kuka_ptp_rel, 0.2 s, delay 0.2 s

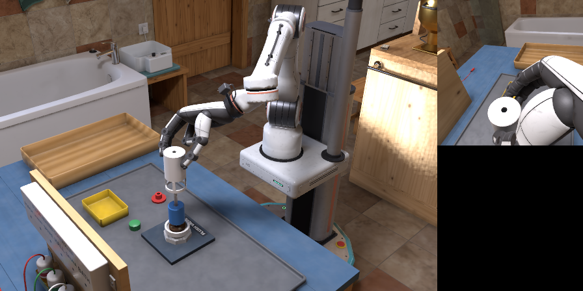R joints -33 5 99 -79 84 125, 654 146 296, 65 7 -76, 9 -100 -1, 52, tips 21 28 176, 34 102 178, 9 102 178, -14 58 81, -31 59 73. Torso joints 374. Base. Camera 1261 1040 972, -55 -66 -51, -76 65 0

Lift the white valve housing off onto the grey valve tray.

PTP_REL {A1 -2.36, A2 3.82, A3 -1.49, A4 -0.28, A5 -0.33, A6 2.46}
GRIP(37.1)
SET_thumb({thumb_x 0.9, thumb_y 0.7, thumb_z 0.7})
SET_ring({ring_x 0.4, ring_y 1.6, ring_z -0.3})
SET_little({little_x -0.5, little_y 1.0, little_z -0.6})
